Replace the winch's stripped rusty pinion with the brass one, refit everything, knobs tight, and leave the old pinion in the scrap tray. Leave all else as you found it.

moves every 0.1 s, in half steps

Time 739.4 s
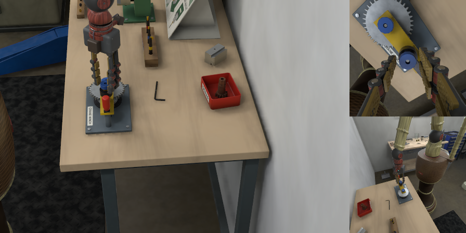C541 R453759586500600500592500461042e407599564

R497496497502382499500
R499496496500382500500
R499498498500384500500
R499498498500384500500
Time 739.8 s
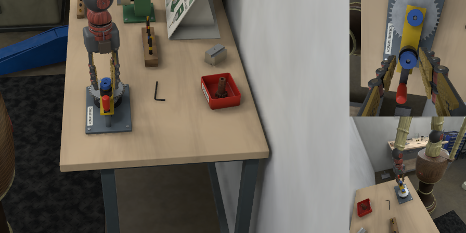C541 R453759586500600500591500542042e406599564

R499498498502384501500
R499496496502382501500
R499496496500382500500
R497496497500384500500
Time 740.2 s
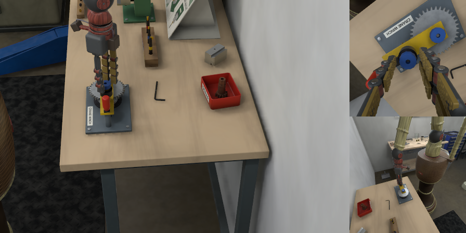C541 R453759586500600500530500595042e406599564

R498498499500384500500
R499498498502384501500
R499498498502382501500
R499496496500382500500
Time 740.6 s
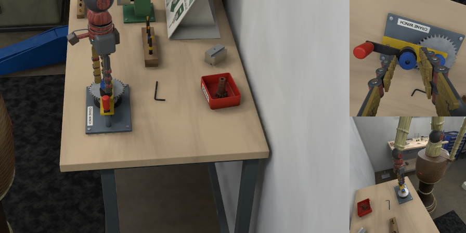C541 R453759586500600500450500587042e406599564

R499496496500384500500
R498496499500384500500
R499498498502384499500
R499498498502382499500
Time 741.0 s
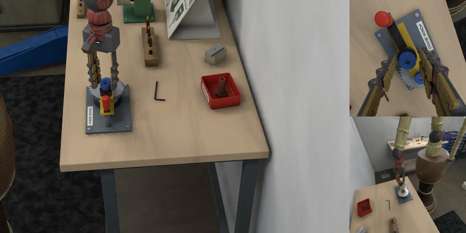C541 R453759586500600500402500521042e406599564

R499498496501384502500
R499496498500384500500
R499496498502384499500
R498496499502382499500
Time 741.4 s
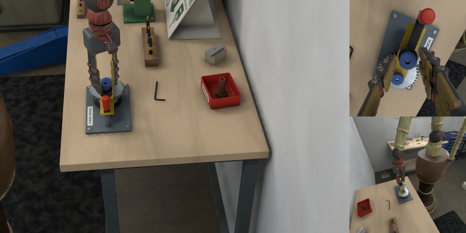C541 R453759586500600500418500442042e406599564

R497498497500382500500
R497498497500382500500
R499498498501384502500
R499496498501390502480
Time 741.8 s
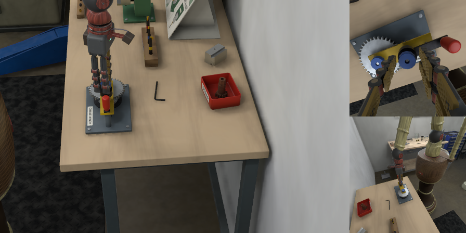C541 R453759586500600500488500401042e406599564

R499496498502426499500
R499496496502464499500
hold
hold
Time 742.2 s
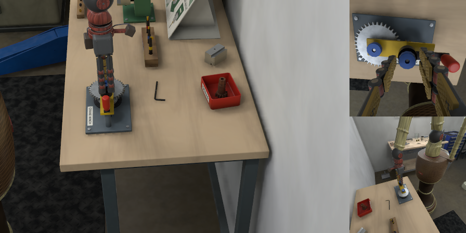C541 R453759586500600500523500403040e406599563

R499498498500500500500
hold
R499498496
hold
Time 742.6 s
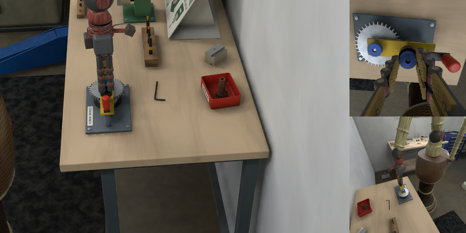C541 R453759586500600500523500403030e406599564

hold
R499498496500546500490
R499498496500592500500
R499498496498616499500
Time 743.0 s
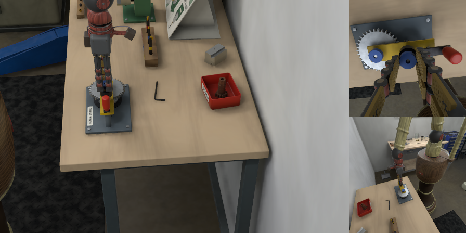C541 R453759586500600500493500400029e406599563

R499498496498618499500
R499498496498618501500
R499498496498618501500
R498498494498618501500
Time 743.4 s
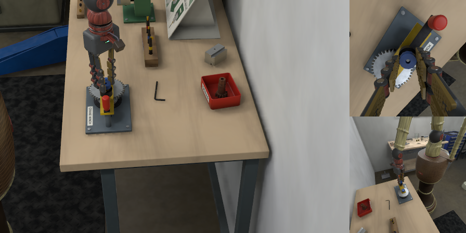C541 R453759587500600500421500439029e406599564

R498498494498618501500
R498498494498616501500
R496498495498616501500
R496498495498618501500
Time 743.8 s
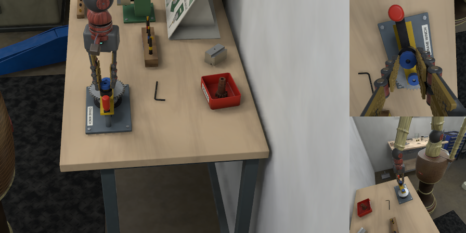C541 R453759586500600500401500517029e406599563

R496498495498618501500
R497498497498618501500
R497498497498616501500
R497498497498616501500
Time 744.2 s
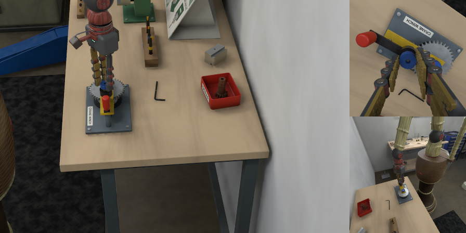C541 R453759586500600500446500584029e406599564

R497498497500618500500
R497498497500618500500
R497498497498618501500
R497498497498616501500
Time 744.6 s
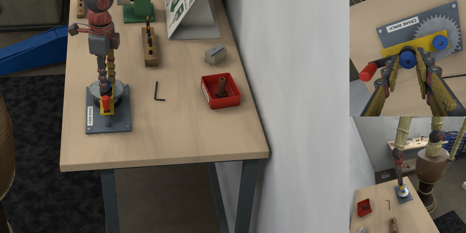C541 R453759586500600500527500596029e406599563

R498498499498616501500
R498498499498616501500
R498498499498618501500
R498498499498618501500
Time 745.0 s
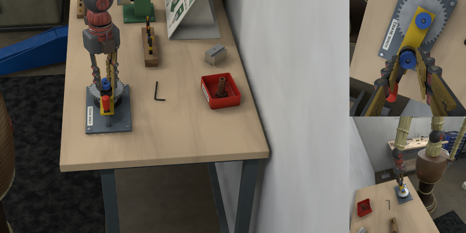C541 R453759586500600500589499545029e406599563

R498498499498618501500
R498498499498616501500
R499498498500616500500
R499498498500618500500
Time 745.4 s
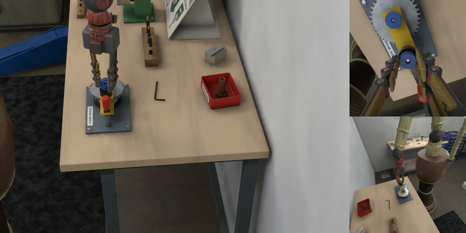C541 R453759586500600500594500465029e406599564

R499498498500612500513
R499498498500576500500
R499498498500536500500
hold
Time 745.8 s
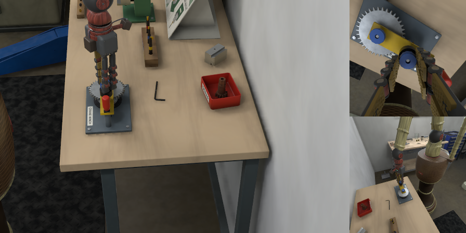C541 R453759586500600500561500420032e406599564

R499496496500502500500
R499496496
hold
hold
hold
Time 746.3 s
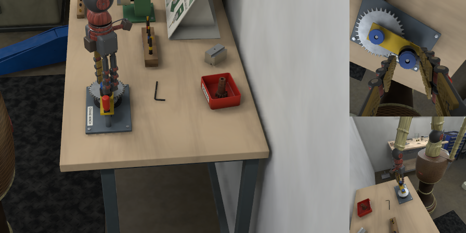C541 R453759586500600500560500420042e406599563

R499498498500454500500
R499498498500408500500
R498496499501384502500
R498496499502382501500
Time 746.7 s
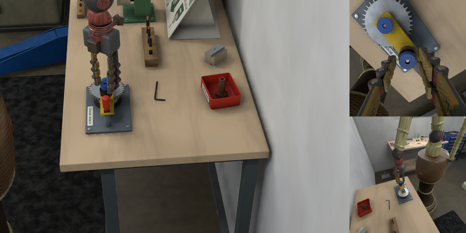C541 R453759586500600499592500460042e406599564

R499496498502382499500
R499498496502384499500
R499496496500384500500
R499498496501384502500
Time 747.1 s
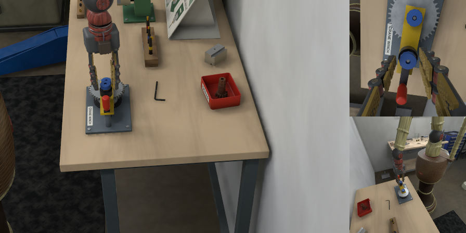C541 R453759586500600500591500541042e406599563

R499496498501382502500
R499498498502382499500
R499496498502384499500
R497498497500384500500
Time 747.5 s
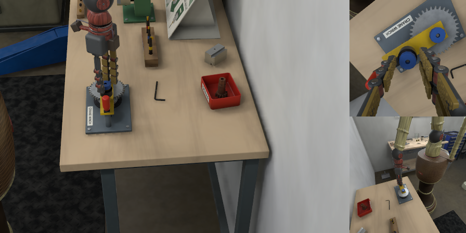C541 R453759586500600500531500595042e406599563

R497496497500382500500
R498498499501382502500
R499498498501384502500
R499498498502384499500
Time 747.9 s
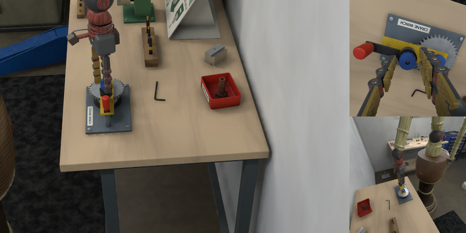C541 R453759586500600500451500587042e406599564

R499496496502384499500
R499496496502382499500
R499496498500382500500
R499498498500384500500
